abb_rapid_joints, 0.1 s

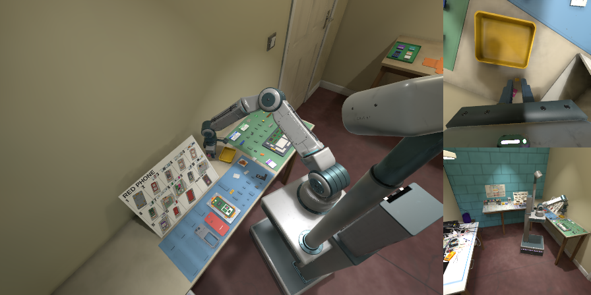R joints -3 61 44 87 -49 54 6, 562 291 28, -1 0 -100, -83 55 1, 17. Torso joints 530. Base. Camera -121 480 985, 58 -21 -79, -43 -90 -8
MoveAbsJ [-2.6,60.9,44.3,86.7,-48.9,53.8,6.2], vmax, fine, tool0;
g_MoveTo 16.8;
Set_torso [530.5];
Set_base [0.0,0.0,0.0];

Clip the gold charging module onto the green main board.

MoveAbsJ [-2.9,61.9,43.5,86.7,-49.7,52.6,5.9], vmax, fine, tool0;
Set_base [0.2,0.0,0.0];
